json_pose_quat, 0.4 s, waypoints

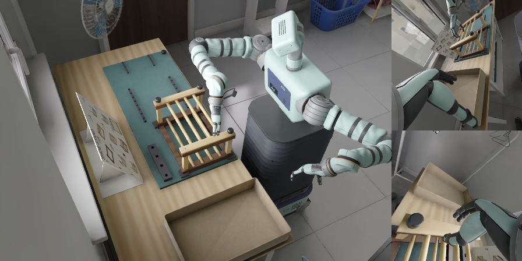R 472 70 237, 0 1 -100, 50 87 1, 40, tips 12 13 105, 18 65 105, 3 66 106. L 297 464 281, 0 0 -100, -76 64 -1, 81, tips 13 10 103, 18 -89 104, 3 -90 105. Base. Camera 1021 989 1489, -28 -58 -76, -91 42 1
{"right": {"position": [0.472, 0.070, 0.237], "rotation": [0.001, 0.259, 0.966, 0.004], "gripper": 0.040, "thumb": [0.012, 0.013, 0.105], "index": [0.018, 0.065, 0.105], "middle": [0.003, 0.066, 0.106]}, "left": {"position": [0.297, 0.464, 0.281], "rotation": [0.001, -0.422, 0.907, -0.003], "gripper": 0.081, "thumb": [0.013, 0.010, 0.103], "index": [0.018, -0.089, 0.104], "middle": [0.003, -0.090, 0.105]}, "base": [0.000, 0.000, 0.000]}

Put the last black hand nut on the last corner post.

{"right": {"position": [0.458, -0.077, 0.235], "rotation": [0.001, 0.434, 0.901, 0.005], "thumb": [0.013, 0.013, 0.105], "index": [0.018, 0.066, 0.105], "middle": [0.004, 0.066, 0.106]}, "left": {"position": [0.298, 0.463, 0.281], "rotation": [0.000, -0.422, 0.907, -0.002]}}
